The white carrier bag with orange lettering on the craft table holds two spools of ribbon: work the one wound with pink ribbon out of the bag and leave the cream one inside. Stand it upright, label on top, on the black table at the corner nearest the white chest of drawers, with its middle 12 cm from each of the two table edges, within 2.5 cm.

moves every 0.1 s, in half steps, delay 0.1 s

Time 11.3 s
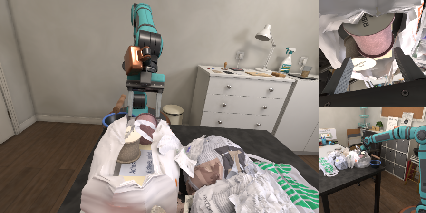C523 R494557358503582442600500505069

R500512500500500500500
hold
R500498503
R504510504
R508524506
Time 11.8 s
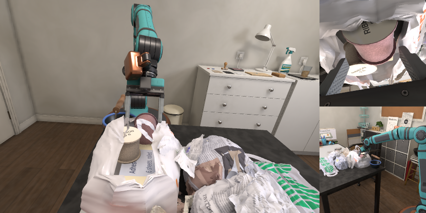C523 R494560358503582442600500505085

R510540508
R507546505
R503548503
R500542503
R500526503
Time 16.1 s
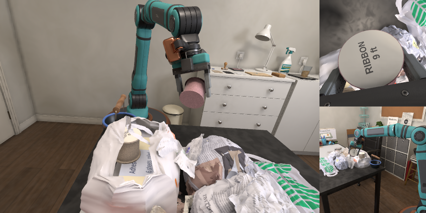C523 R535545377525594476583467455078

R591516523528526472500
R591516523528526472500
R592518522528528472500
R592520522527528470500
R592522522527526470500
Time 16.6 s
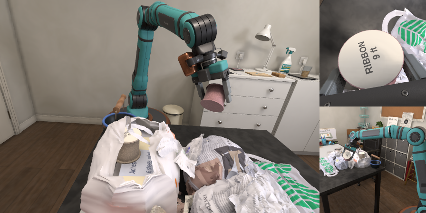C523 R555549381540591489564463433078

R593524519527526470500
R593528516527526470500
R593532516528528472500
R593532516528528472500
R593536513528528472500
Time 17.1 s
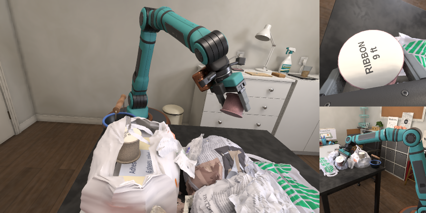C523 R576555385557582496541468415078

R594538512527526470500
R593540510526526472500
R592540509526526472500
R594542509526528472500
R594542509527528470500
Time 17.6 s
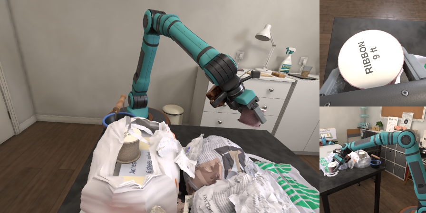C523 R597564387572569499517480404078

R583550508525526474500
R565566506519520480500
R540576502512512486500
R520576501
R504562502
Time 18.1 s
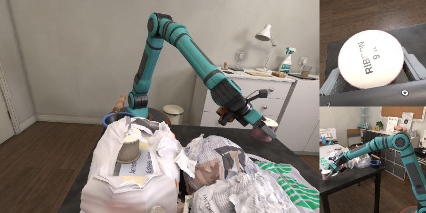C523 R611576388582558496500493400078

R499546501
R497528503
R497514503
hold
hold
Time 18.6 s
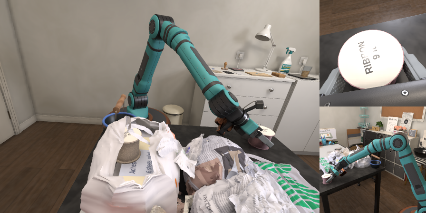C523 R612586388582556496500494400078

R499500501503502500524
hold
hold
R499496501500500500500
R497494503
R484486503
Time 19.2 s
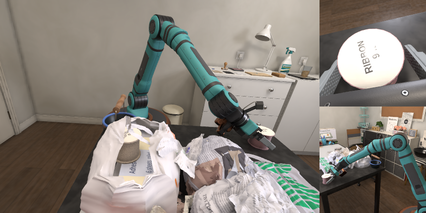C523 R612587388582557496499494400102

R469476504
R445460504
R428446503
R415434504
R409428504
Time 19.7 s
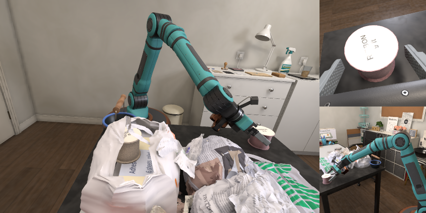C523 R605582388582556496499494400102

R411424505
R416426506
R432438505
R450454505
R473474503
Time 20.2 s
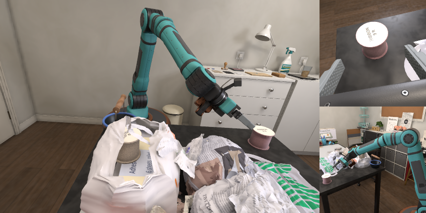C523 R587567389582556496499494400102

hold
hold
R499498501
hold
hold
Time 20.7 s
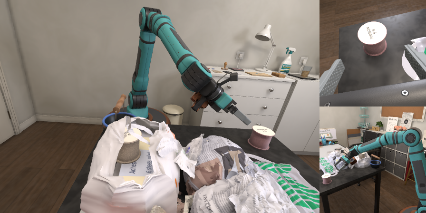C523 R584564389582557496499494400102

hold
hold
hold
hold
hold
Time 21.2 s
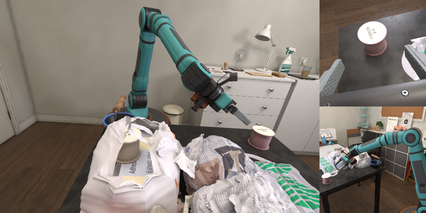C523 R583564389582557496499494400102

done
